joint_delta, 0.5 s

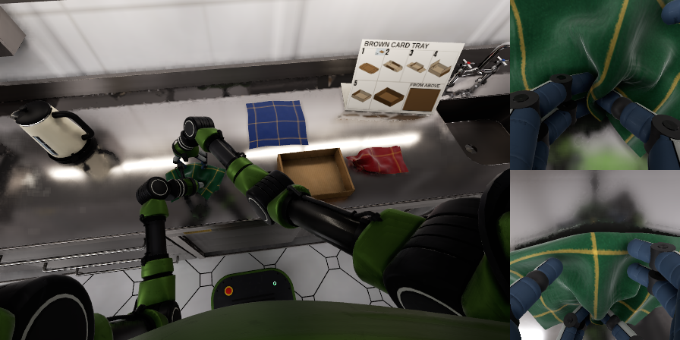R joints -32 38 49 35 -66 117, 594 167 46, 0 -1 -100, -6 -100 1, 57, tips 0 -38 145, 12 36 147, -12 36 146. L joints 4 -8 104 43 -76 75, 510 179 22, 44 1 -90, 4 -100 1, 0, tips 0 8 144, 12 -9 146, -12 -5 146. Torso joints 760. Base. Camera 99 -8 847, 48 -7 -88, -15 -99 0

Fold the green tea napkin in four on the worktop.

R500511440514541472501t500500500i500501500m500501500 Lt500489495i500508497m500510495 B500500500
